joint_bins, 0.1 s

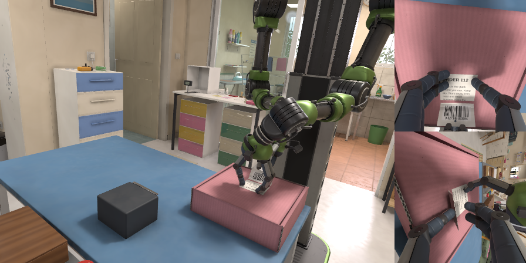R joints -41 -6 98 -11 -80 42, 487 3 861, 83 0 -56, 56 0 83, 17, tips 0 -18 146, 12 16 147, -12 16 147. L joints -17 22 67 39 -78 102, 574 2 841, 0 0 -100, 0 -100 0, 40, tips 0 29 146, 12 -28 146, -12 -28 146. Torso joints 703. Base. Camera 1237 244 1188, -79 -54 -28, -58 81 8

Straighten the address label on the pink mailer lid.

128 128 128 128 128 128 32 128 128 128 128 128 128 128 128 128 128 128 127 128 129 127 82 128 128 128 128 128 128 128 128 128 128 128 128 128
